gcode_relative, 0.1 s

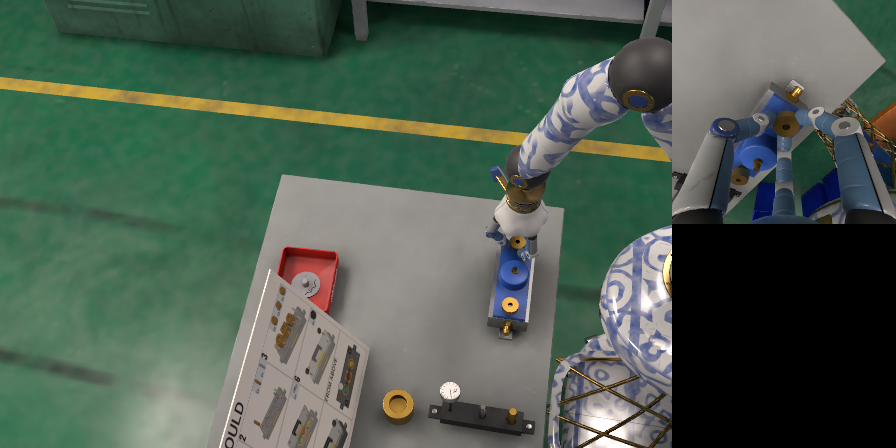R 379 -79 73, -1 0 -100, -100 -9 1, 23, tips 0 -18 146, 19 12 146, -15 9 146. Base. Camera 417 793 1558, 17 -50 -85, -98 -19 -9

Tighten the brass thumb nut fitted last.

G91 G1 X0.0 Y0.0 Z0.0 A0.0 B0.0 C0.0 S9.3
M100 (thumb) 0.0 -4.7 1.9
M100 (index) 6.5 3.0 2.4
M100 (middle) -5.1 2.5 2.9
